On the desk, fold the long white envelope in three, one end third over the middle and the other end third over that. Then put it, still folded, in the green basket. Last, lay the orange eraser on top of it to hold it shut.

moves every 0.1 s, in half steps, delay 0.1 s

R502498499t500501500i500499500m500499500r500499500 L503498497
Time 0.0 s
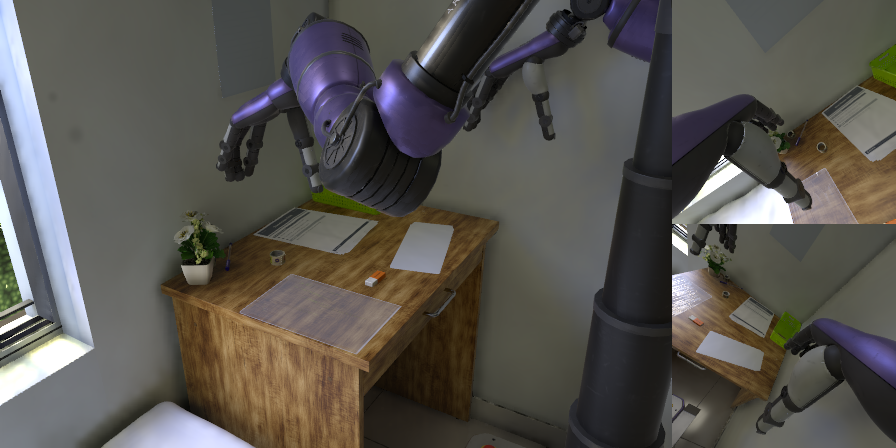C524 R607599608500600500416500554168t526481716i537682718m507683719r478684713l451681680e739562534 L467611558500600500584500446168t526518716i537318718m507317719r478316713l451319680e517556417

R501502498t500509501i500491501m500491500r500491500l500493504e473518529 L502498499
R499504498500502500500t500512501i500486501m500488500r500488500l500491505e477516534
R495508497500506500500t500515501i500486500m500488500r500488500l501491505e475516536
R493510498500508500500t500513500i500489500m500488500r500488500l501491504e472518533
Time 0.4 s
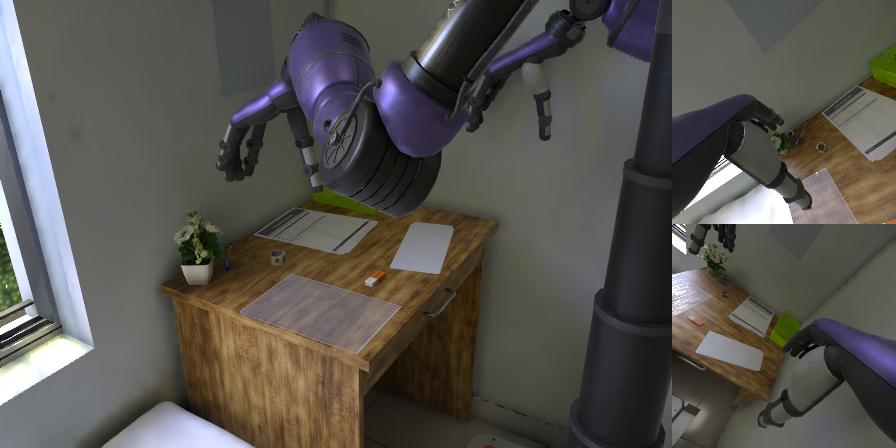C524 R606599608500600500417500555153t526492717i537670720m507673719r478674713l451673684e740562535 L467611558500600500584500446168t526518716i537318718m507317719r478316713l451319680e517556417

R489514497501510502500t500513500i500488500m500488500r500488500l501490504e466520527
R485516498501512502500t500513500i500487500m500488500r500488500l500489504e460524520
R482520497501516502500t500513500i500488500m500488500r500488500l499488503e456524521
R479522498501518502500t500512500i500488500m500488500r500488500l499488501e458522529
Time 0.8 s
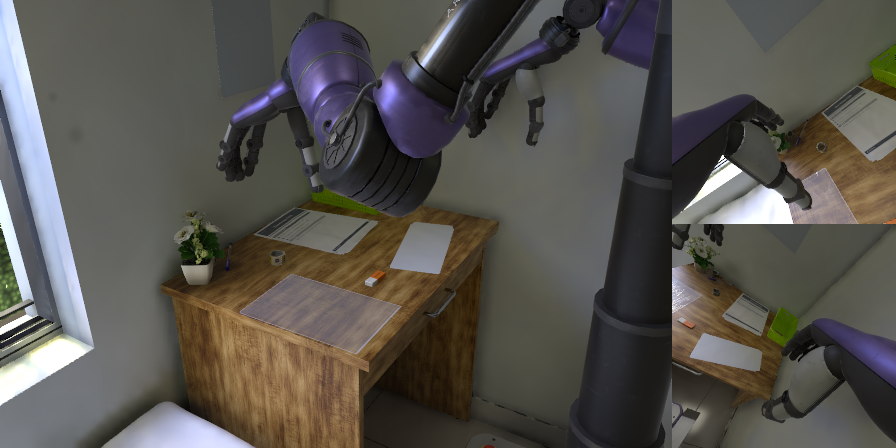C524 R603603608500600500422500563121t526509718i537654719m507658719r478659713l453655691e738563536 L467611558500600500584500446168t526518716i537318718m507317719r478316713l451319680e517557418

R476526497501518502500t500511500i500488500m500488500r500488500l499494499e458522533
R476526497501518502500t500510500i500488500m500488500r500488500e454524536
R476526495501518502500t500510500i500488500m500488500r500488500l499494499e452524537
R476526495499518502500t500509500i500488500m500488500r500488500l500490499e453524539
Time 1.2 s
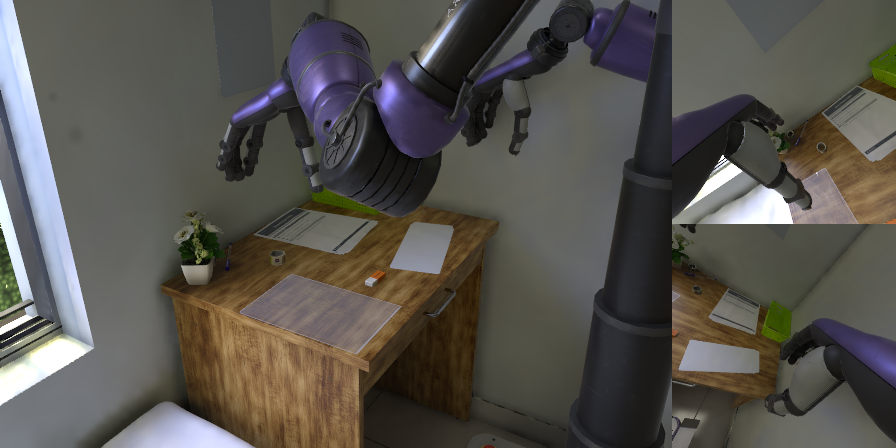C524 R597609608500600500433500574092t526523718i537639719m507643719r478643713l452645691e734565538 L467611558500600500584500446168t526518716i537318718m507317719r478316713l451319680e517557418

R476526497499518502500t500509500i500488500m500488500r500488500l500490500e451522539
R477526498500518500500t500509500i500495500m500488500r500488500l500489500e447522540
R476526497500518500500t500509500i500495500m500495500r500495500l500495500e445522541
R474526497499518502500t500508500i500496500m500495500r500495500l500496500e446522543
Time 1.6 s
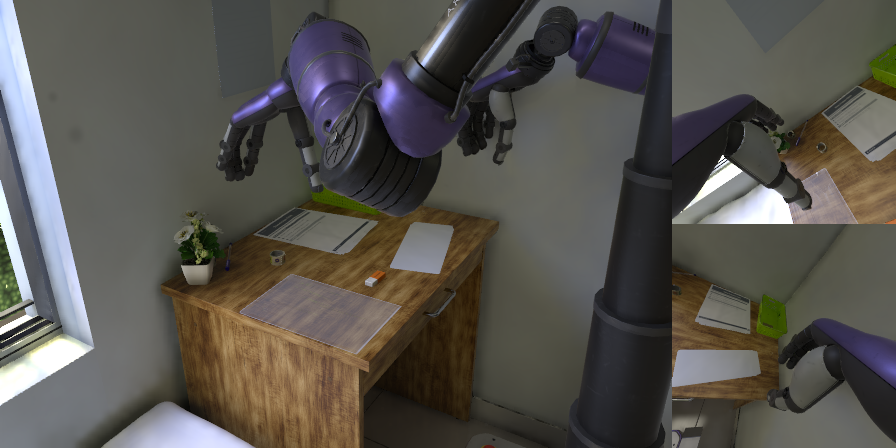C524 R591615607500600500445500584067t526534718i537627719m507627719r478627713l452631691e729568542 L467610558500600500584500446168t526518716i537318718m507317719r478316713l451319680e517556417

R476526497499518502500t500502500m500499500l500498500e444522543
R476526497500518500500t501513498i500490499m500494499e442522544
R476526497500518500500t500504499i500497499m500499499e440520543
R474526497498518501500t501515497i500493498m500495499e438520543 L501498498
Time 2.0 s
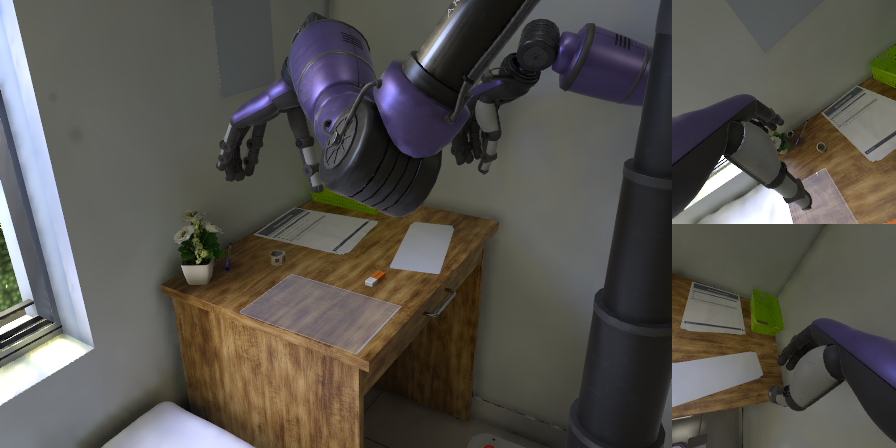C524 R586621607499600501459499591050t527544717i537619719m507623719r478624713l452628691e723571547 L467610558500600500584500446168t526518716i537318718m507317719r478316713l451319680e517557417

R474526497498518501500t499495501i500506501m500501501e436518546
R475526499498518501500i500505501e436516546
R502500501500500500500
R502504501
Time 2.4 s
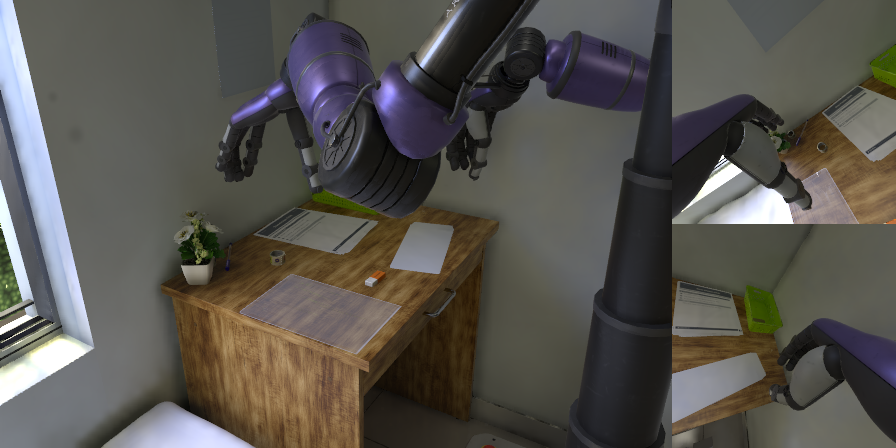C524 R582624606499600501467499595054t526543717i537622719m507623719r478624713l452628691e717572551 L466611557500600500584500446168t526518716i537318718m507317719r478316713l451319680e517556417

L504496499
hold
hold
Rt499492500
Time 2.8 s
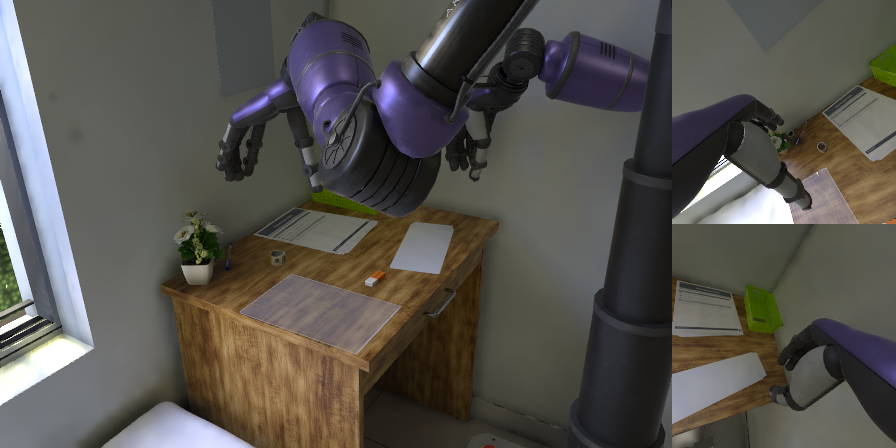C524 R582624606499600500468499595055t526541717i537623719m507623719r478624713l452628691e716572551 L466610557500600500584500446168t526518716i537318718m507317719r478316713l451319680e517556417

Rt496469500
Rt495477503 L502498499
Rt496482502
Rt497488501
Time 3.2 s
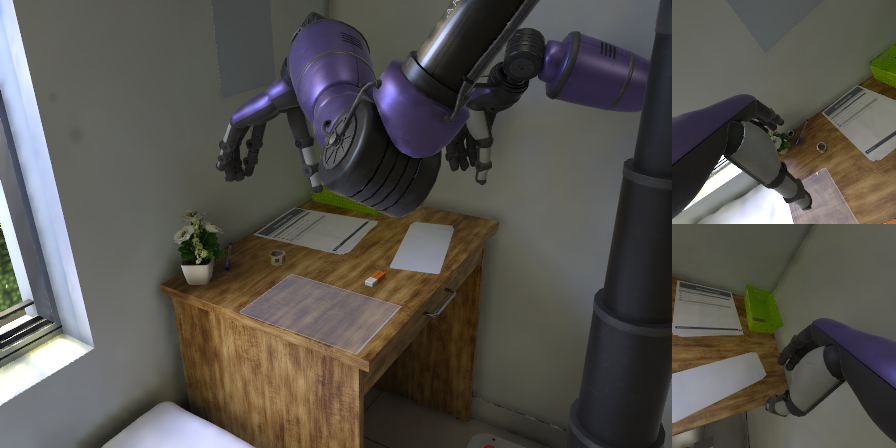C524 R582624606499600500468499595081t522516719i537623719m507623719r478624713l452628691e717572551 L467610557500600500584500446168t526518716i537318718m507317719r478316713l451319680e517556417

Rt497483499
Rt497482499
Rt498484498
Rt498484497
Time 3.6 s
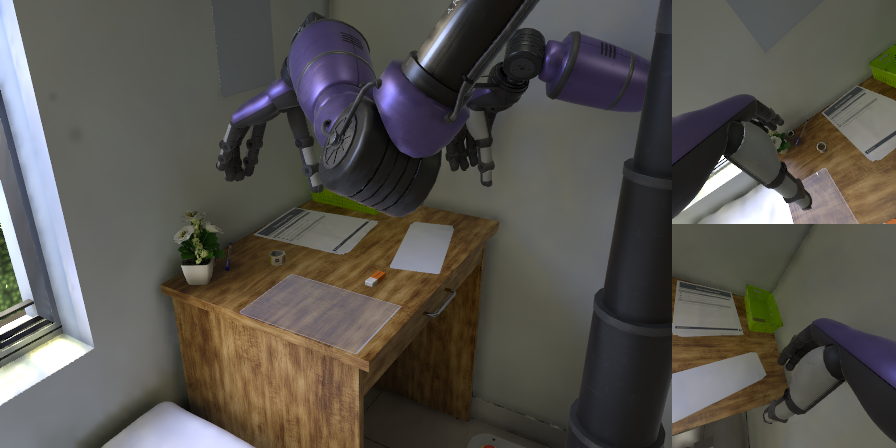C524 R582624606499600500468499595100t518497719i537623719m507623719r478624713l452628691e717572551 L467610557500600500584500446168t526518716i537318718m507317719r478316713l451319680e517556417

Rt498484496
hold
hold
hold
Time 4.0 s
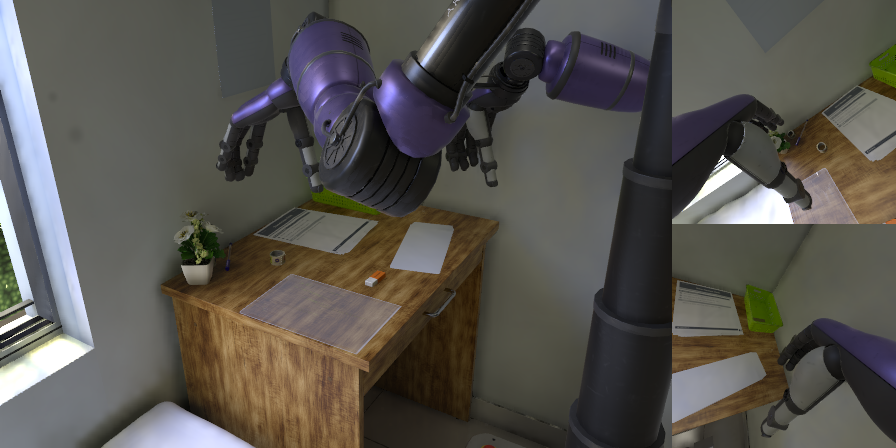C524 R582624606499600500468499595117t516480715i537623719m507623719r478624713l452628691e717572551 L467610557500600500584500446168t526518716i537318718m507317719r478316713l451319680e517556417

hold
hold
R503498497
hold
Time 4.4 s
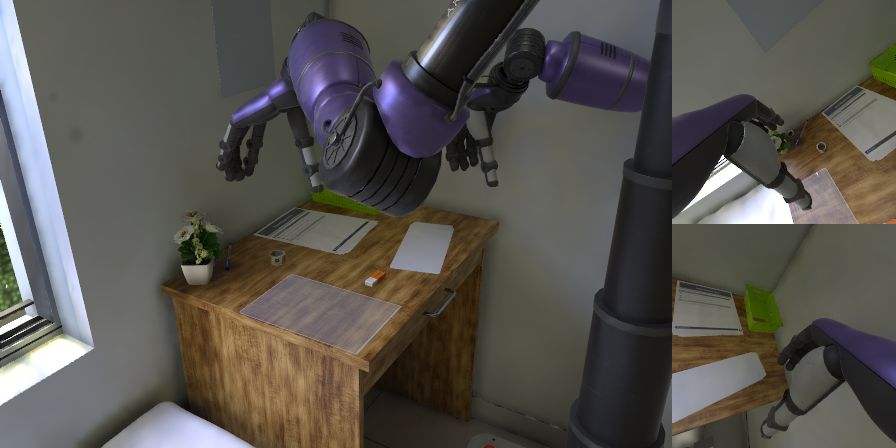C524 R582624606499600500468499595118t516479714i537623719m507623719r478624713l452628691e717572551 L467610557500600500584500446168t526518716i537318718m507317719r478316713l451319680e517556417

hold
hold
hold
R499504496498502501500e468508518
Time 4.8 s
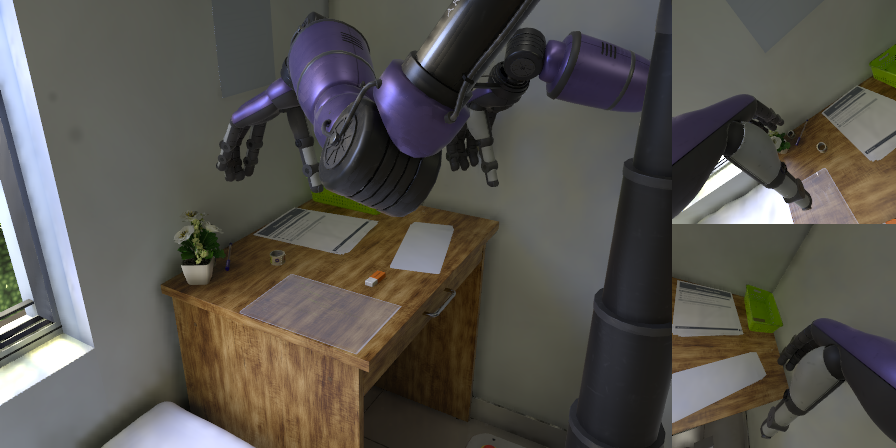C524 R582624606499600500468499595118t516479714i537623719m507623719r478624713l452628691e717572551 L467610557500600500584500446168t526518716i537318718m507317719r478316713l451319680e517556417

R492510494496506501500e461510522
R483518492496508501500e452512527
R476524490494510502500e442514529
R469530488494512500500e433516536
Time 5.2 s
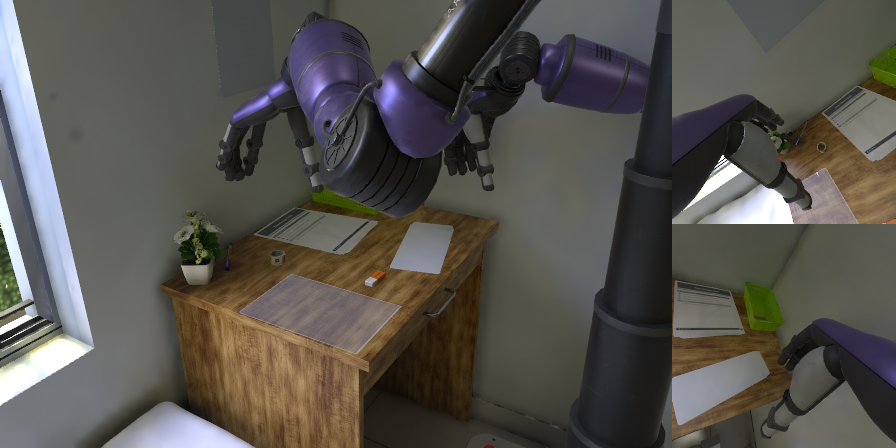C524 R579627604498600497473502596118t516479714i537623719m507623719r478624713l452628691e714573553 L467610557500600500584500446168t526518716i537318718m507317719r478316713l451319680e517556417

R467532487492516500500e426514540
R504498501500500500500
hold
L504496499
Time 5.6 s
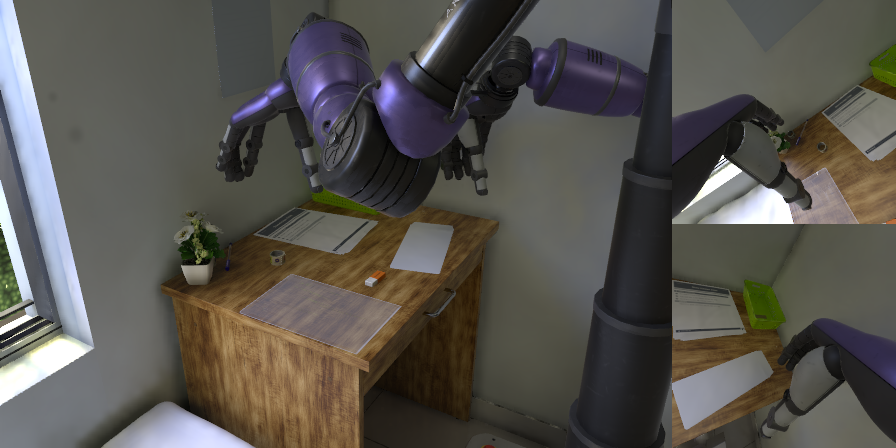C524 R577629603498600497476503597118t516479714i537623719m507623719r478624713l452628691e711574555 L467610557500600500584500446168t526518716i537318718m507317719r478316713l451319680e517556417

hold
hold
hold
hold
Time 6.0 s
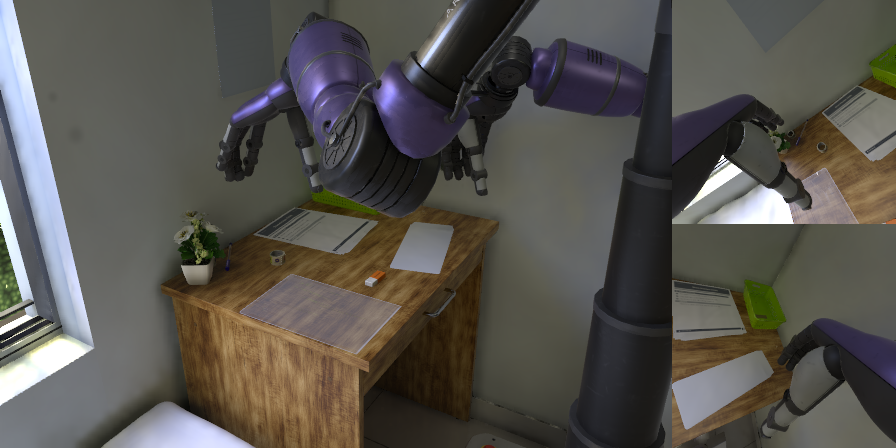C524 R577629603498600496476503597118t516479714i537623719m507623719r478624713l452628691e711574555 L467610557500600500584500446168t526518716i537318718m507317719r478316713l451319680e517556417

hold
hold
hold
hold
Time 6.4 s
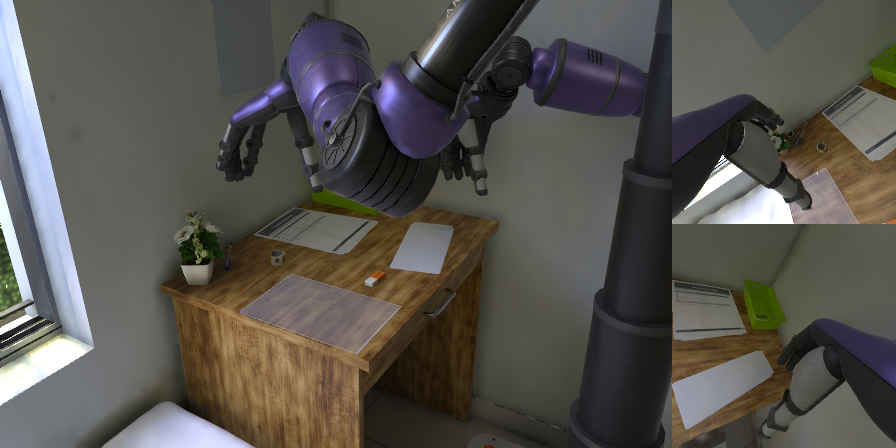C524 R577629603498600496476503597118t516479714i537623719m507623719r478624713l452628691e711574555 L467610557500600500584500446168t526518716i537318718m507317719r478316713l451319680e517557417

R509500495500502500500
R517500487500506500500
R528498475500510500500e488504487
R540494467499512498500e494502481
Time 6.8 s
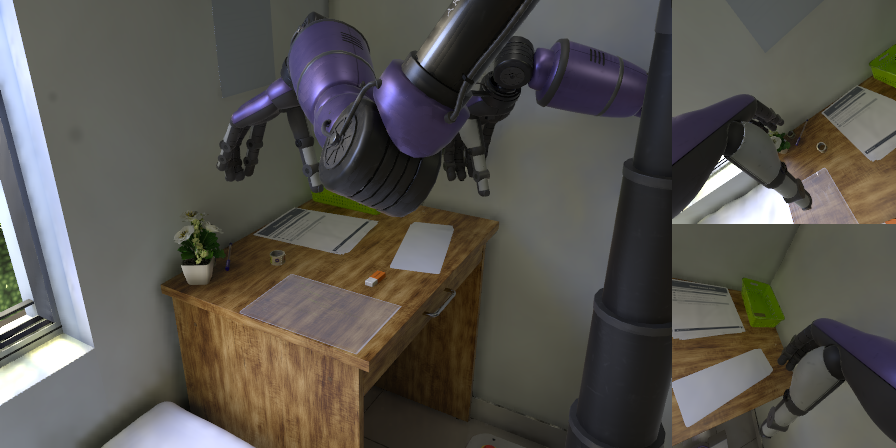C524 R579629602498600496479503598118t516479714i537623719m507623719r478624713l452628691e712574553 L467610557500600500584500446168t526518716i537318718m507317719r478316713l451319680e517556417

R551494460499516498500e497502470
R560492455499520498500e500500458
R570490448499524496500e502498451
R578484446499526496500e503494447
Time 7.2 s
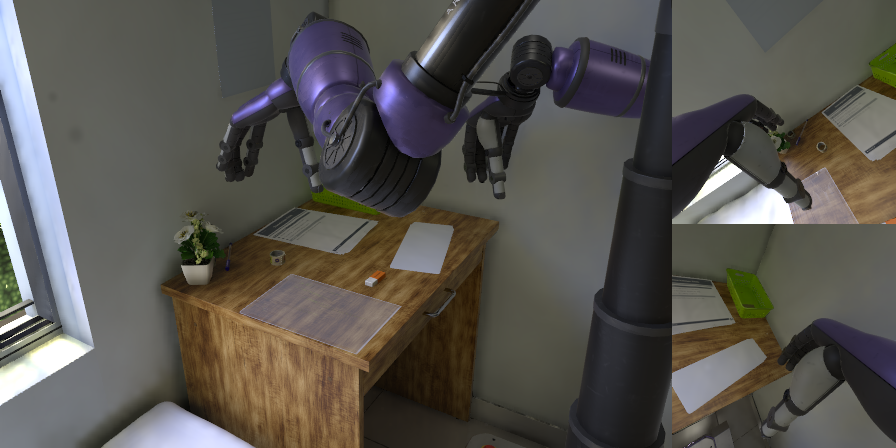C524 R591627593497600496492503600118t516479714i537623719m507623719r478624713l452628691e718572544 L467610557500600500584499446168t526518716i537318718m507317719r478316713l451319680e517557417

R584480444499528496500e504494443
R586476446498532494500e502494441
R589472447498532494500e497490440
R588470451498532494500e497490440
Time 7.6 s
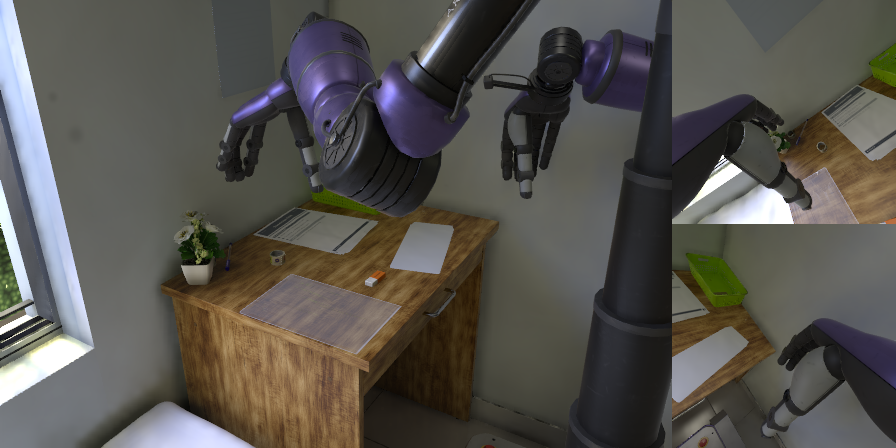C524 R609622582496600497515504599118t516479714i537623719m507623719r478624713l452628691e727567530 L467610557500600500584500446168t526518716i537318718m507317719r478316713l451319680e517557417

R587470456500532494500e494490445
R584468459500530492500e487492450
R575470464500528492500e483496455
R564474469500524494500e477500463
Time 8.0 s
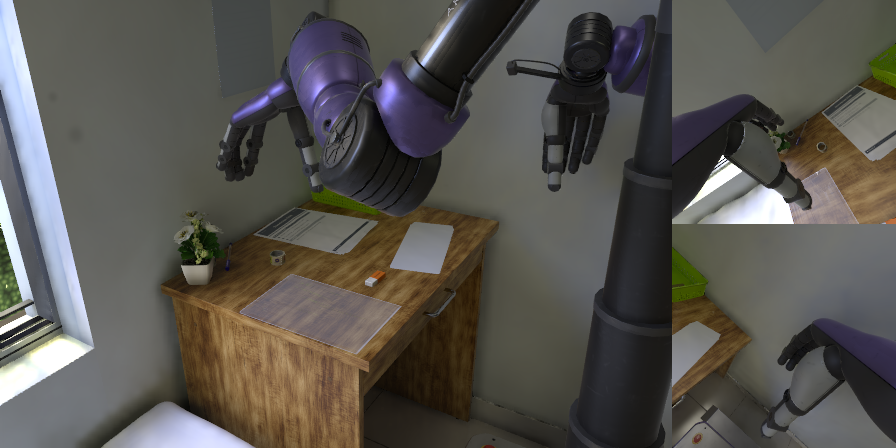C524 R627615572497600499538503592118t516479714i537623719m507623719r478624713l452628691e736560516 L467610557500600500584500446168t526518716i537318718m507317719r478316713l451319680e517556417

R553478476502520493500e473504472
R541482482500514494500e467510480
R528490488498510494500e464516490
R515496494e460522499
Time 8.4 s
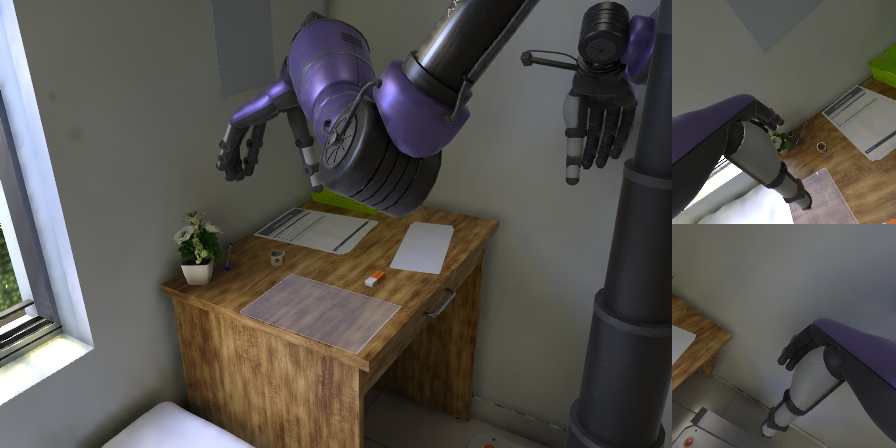C524 R637610568498600500550501586118t516479714i537623719m507623719r478624713l452628691e740555508 L467610557500600500584500446168t526518716i537318718m507317719r478316713l451319680e517556417

hold
hold
hold
L506500500500502500500t500496501i500504501m500504500r500504500l500503502
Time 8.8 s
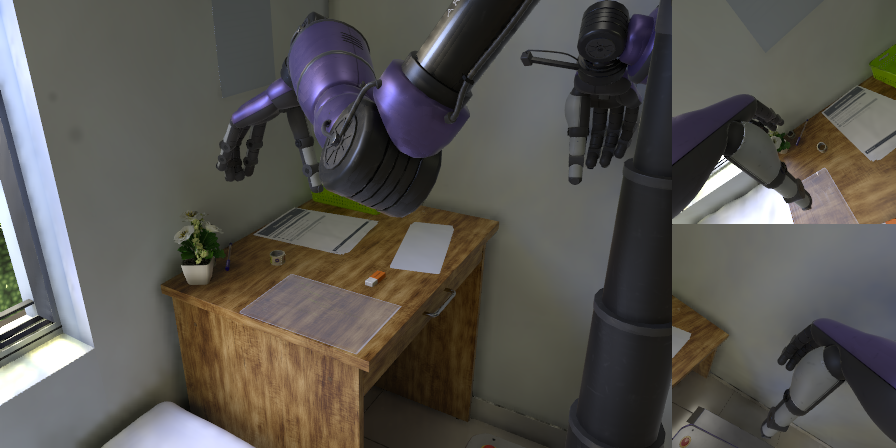C524 R638610567500600499551501586118t516479714i537623719m507623719r478624713l452628691e740555507 L467610557500600500584500446168t526518716i537318718m507317719r478316713l451319680e517556417

R502500499502500499500 L511502503500504500500t500489501i500512501m500512500r500512500l500509505
L519504507500506500500t500489501i500513501m500512500r500512500
L524506512500508500500t500487500i500511500m500512500r500512500l501507504
L532510516501512502500t500488500i500511500m500512500r500512500l501509504
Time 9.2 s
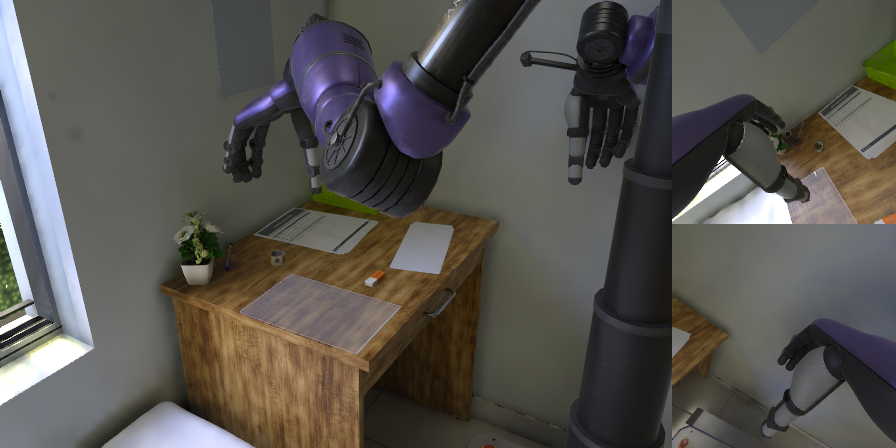C524 R638610568500600500552500586118t516479714i537623719m507623719r478624713l452628691e739555507 L469611559501600500582499443151t527507718i537331720m507329719r478328713l451328685e517557417

L539512518502514499500t500487500i500511500m500512500r500512500l501510504
L545516520502516499500t500487500i500511500m500512500r500512500l500511504
L548516521502518499500t500488500i500510500m500512500r500512500l500512503
L550518523500520500500t500488500i500511500m500512500r500512500l499512501
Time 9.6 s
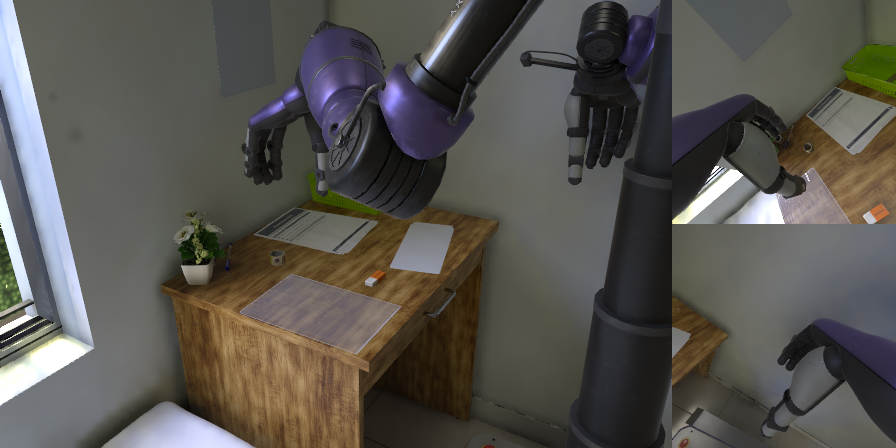C524 R638610568500600500552500586118t516479714i537623719m507623719r478624713l452628691e739555507 L477615563500600500575500434120t526491718i537345720m507344719r478343713l453345691e519557418

L551518525502520499500t500489500i500511500m500512500r500512500
L551518525502520499500t500490500i500511500m500512500r500512500l499503498e495494518
L553518524502520499500t500490500i500511500m500512500r500512500l499506499e493492519
L551518525502520499500t500491500i500512500m500512500r500512500l500510500
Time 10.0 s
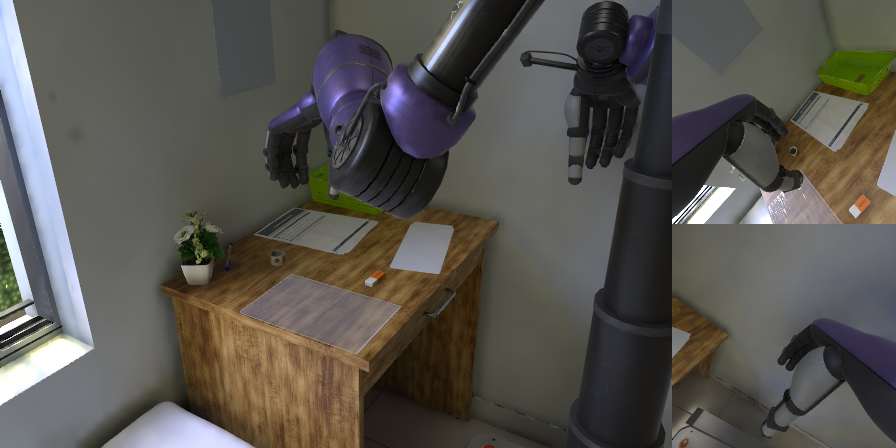C524 R638610568500600500551500586118t516479714i537623719m507623719r478624713l452628691e739555507 L488619569500600499564499423092t527477718i537359720m507359719r478359713l452355691e520558419

L553518524503520497500t500491500i500512500m500512500r500512500l500510500
L551518525503520497500t500491500i500512500m500511500r500511500l500510500
L553516526504520499500t500491500i500506500m500505500r500505500l500508500
L552516527502520499500t500501500m500501500r500503500
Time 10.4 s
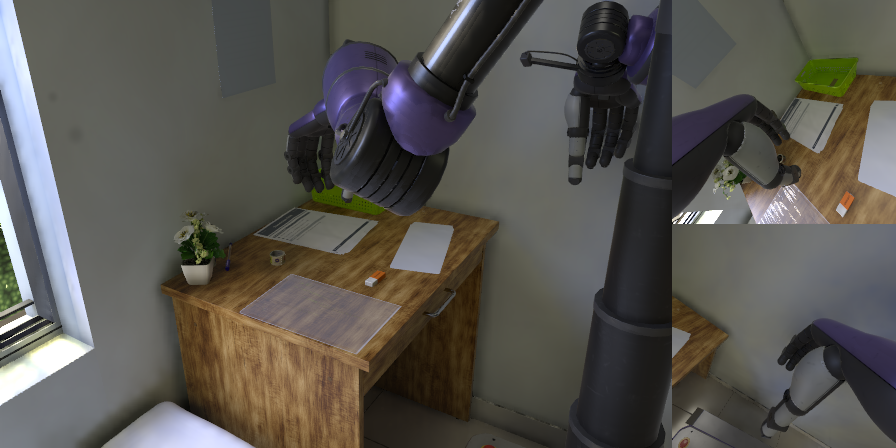C524 R638610568500600500551500586118t516479714i537623719m507623719r478624713l452628691e739555507 L499624575501600499551499414065t526466718i537374720m507374719r478374713l452368691e520558422

L551518525502520499500t500493499i500506499m500503499
L551518525504520499500t500498500i500502500m500502500
L553518524504520499500t500496500
L553516524501518498500t500495499i500502499m500501500
